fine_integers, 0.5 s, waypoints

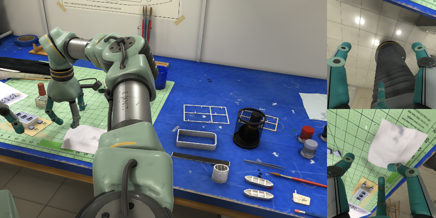R 650 -293 56, 5 1 -100, -67 74 -3, 67, tips 0 -75 147, 21 12 147, -22 12 147. L 447 -75 208, 0 0 -100, 0 -100 0, 142, tips 0 82 147, 71 -41 147, -71 -41 147. Camera -118 -158 584, 72 -43 -55, -50 -87 4
65023,-29336,5578,-11136,28833,-169,6688,0,-7505,14667,2123,1220,14652,-2155,1222,14651,44651,-7508,20791,-31407,-43,29,14210,0,8202,14656,7110,-4105,14652,-7110,-4104,14652

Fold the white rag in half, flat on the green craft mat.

65014,-29153,5314,-13621,27719,-1339,6686,0,-7503,14671,2127,1203,14622,-2082,1196,14631,44673,-7503,20779,-31421,-40,12,14210,0,8202,14656,7110,-4105,14652,-7110,-4104,14652
